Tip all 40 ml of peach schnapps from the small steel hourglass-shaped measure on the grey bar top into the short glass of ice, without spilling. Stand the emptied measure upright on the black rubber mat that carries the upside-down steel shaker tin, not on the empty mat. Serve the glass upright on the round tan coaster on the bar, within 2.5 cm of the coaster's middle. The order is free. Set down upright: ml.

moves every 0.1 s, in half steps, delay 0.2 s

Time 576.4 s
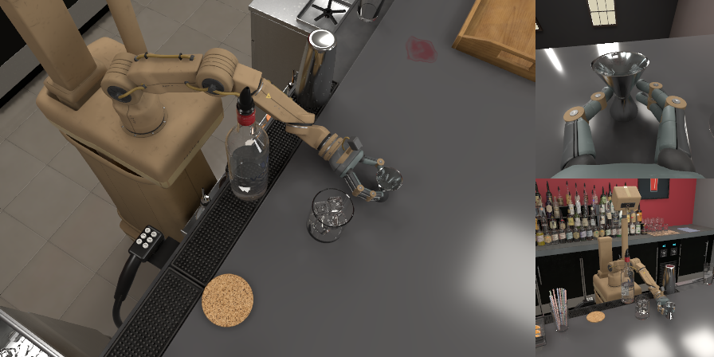C564 R563687341576513437436500423029t500478622i510521623m490521623e476651386

Rt500505500i500496500m500496500
Rt500505500i500496500m500496500
Rt500505500i500496500m500496500
Rt500501500i500501500m500501500
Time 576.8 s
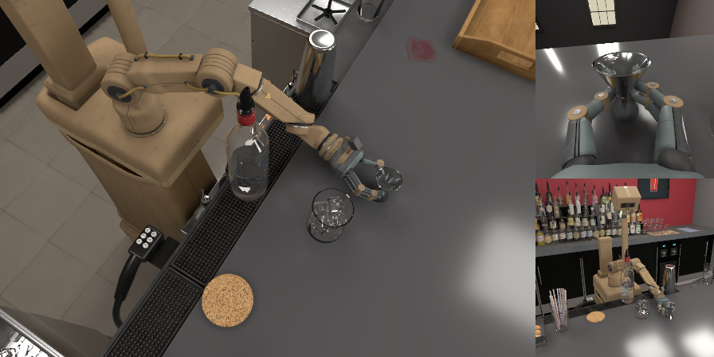C564 R563687341576513437436500423020t500483622i510517623m490517623e476651386

Rt500504498i500498499m500498499
Rt500507497i500495498m500495498
Rt500508497i500493498m500493498
Rm500493498
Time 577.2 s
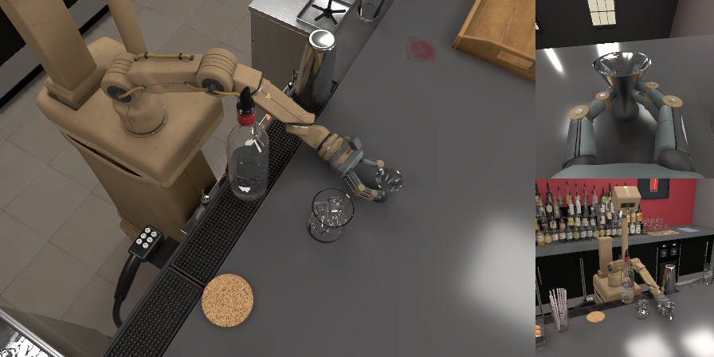C564 R563687341576513437436500423018t500484622i510517623m490517623e476651386

R497496499
R497492499
R499486498499500498500
R497480499
